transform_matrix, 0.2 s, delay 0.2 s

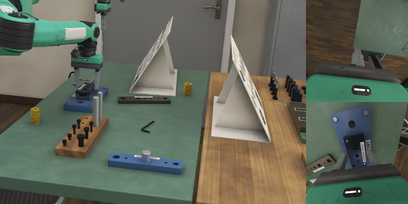R 390 -333 66, 0 1 -100, -95 30 0, 64. L 481 262 182, 0 0 -100, -29 -96 0, 0. Base. Camera 363 -1947 582, 16 93 -34, 99 -16 5
right matrix: -0.303 -0.953 0.000 0.390 -0.953 0.303 0.007 -0.333 -0.006 0.002 -1.000 0.066; gripper: 0.064
left matrix: 0.956 -0.295 0.000 0.481 -0.295 -0.956 -0.002 0.262 0.001 0.002 -1.000 0.182; gripper: 0.000
base: 0.000 0.000 0.000

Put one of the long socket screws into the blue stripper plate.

right matrix: -0.271 -0.962 0.000 0.383 -0.962 0.271 0.006 -0.382 -0.006 0.001 -1.000 0.114; gripper: 0.026
left matrix: 0.955 -0.295 0.002 0.481 -0.295 -0.955 -0.003 0.263 0.002 0.002 -1.000 0.182
